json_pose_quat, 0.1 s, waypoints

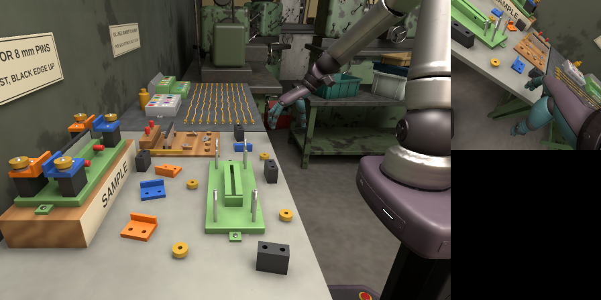R 263 -363 66, 0 0 -100, 100 -1 0, 93, tips 15 -8 124, 24 99 126, 6 102 125, -10 40 67, -21 39 61. Base. Camera 502 531 408, -3 -90 -44, -100 2 1
{"arm": {"position": [0.263, -0.363, 0.066], "rotation": [0.001, -0.709, -0.705, -0.001], "gripper": 0.093, "thumb": [0.015, -0.008, 0.124], "index": [0.024, 0.099, 0.126], "middle": [0.006, 0.102, 0.125], "ring": [-0.010, 0.040, 0.067], "little": [-0.021, 0.039, 0.061]}, "base": [0.000, 0.000, 0.000]}

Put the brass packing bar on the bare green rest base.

{"arm": {"position": [0.287, -0.356, 0.087], "rotation": [0.001, -0.757, -0.654, -0.001], "gripper": 0.063, "thumb": [0.015, 0.010, 0.124], "index": [0.024, 0.082, 0.126], "middle": [0.006, 0.085, 0.125], "little": [-0.021, 0.039, 0.059]}}
